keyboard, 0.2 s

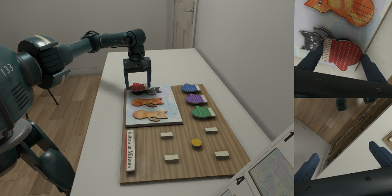R -330 157 219, 0 100 0, 51 0 86, 110. L -50 432 804, 0 100 0, -99 0 -17, 83. Base. Camera 1290, -1 53 85, 100 3 0

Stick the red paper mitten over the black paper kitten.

L> q1 x8
